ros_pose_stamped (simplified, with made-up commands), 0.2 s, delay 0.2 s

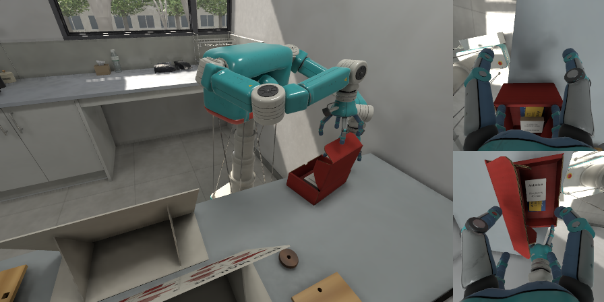R 491 -49 262, 13 5 -99, -50 87 -2, 106, tips 0 -60 123, 60 0 124, 0 60 124, -60 0 124. L 499 103 81, -1 -3 -100, 81 58 -2, 126, tips 0 73 123, 73 0 123, 0 -73 123, -73 0 123. Base. Camera 676 -798 630, -59 57 -57, 69 72 0
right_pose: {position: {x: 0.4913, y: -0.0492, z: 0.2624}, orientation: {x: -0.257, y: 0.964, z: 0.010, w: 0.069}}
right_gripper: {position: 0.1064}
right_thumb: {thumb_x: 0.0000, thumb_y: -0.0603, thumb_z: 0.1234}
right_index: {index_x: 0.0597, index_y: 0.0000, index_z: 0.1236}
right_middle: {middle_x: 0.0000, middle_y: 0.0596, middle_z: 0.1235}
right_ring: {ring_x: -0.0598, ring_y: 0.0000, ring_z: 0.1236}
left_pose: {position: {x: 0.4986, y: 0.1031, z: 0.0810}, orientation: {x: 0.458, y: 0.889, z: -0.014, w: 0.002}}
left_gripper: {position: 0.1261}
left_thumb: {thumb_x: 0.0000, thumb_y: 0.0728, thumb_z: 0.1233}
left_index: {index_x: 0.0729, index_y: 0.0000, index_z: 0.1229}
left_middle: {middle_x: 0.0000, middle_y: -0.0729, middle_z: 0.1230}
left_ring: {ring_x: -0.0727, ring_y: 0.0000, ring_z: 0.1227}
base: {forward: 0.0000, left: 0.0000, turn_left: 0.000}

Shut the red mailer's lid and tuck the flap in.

right_pose: {position: {x: 0.5268, y: -0.0325, z: 0.2501}, orientation: {x: -0.305, y: 0.950, z: -0.035, w: 0.052}}
right_gripper: {position: 0.1120}
right_thumb: {thumb_x: 0.0000, thumb_y: -0.0628, thumb_z: 0.1233}
right_index: {index_x: 0.0624, index_y: 0.0000, index_z: 0.1234}
right_middle: {middle_x: 0.0000, middle_y: 0.0623, middle_z: 0.1235}
right_ring: {ring_x: -0.0625, ring_y: 0.0000, ring_z: 0.1235}
left_pose: {position: {x: 0.4979, y: 0.1073, z: 0.0690}, orientation: {x: 0.457, y: 0.889, z: 0.006, w: -0.002}}
left_gripper: {position: 0.1169}
left_thumb: {thumb_x: 0.0000, thumb_y: 0.0722, thumb_z: 0.1231}
left_index: {index_x: 0.0729, index_y: 0.0000, index_z: 0.1230}
left_middle: {middle_x: 0.0000, middle_y: -0.0568, middle_z: 0.1277}
left_ring: {ring_x: -0.0656, ring_y: 0.0000, ring_z: 0.1256}
base: {forward: 0.0000, left: 0.0000, turn_left: -0.001}
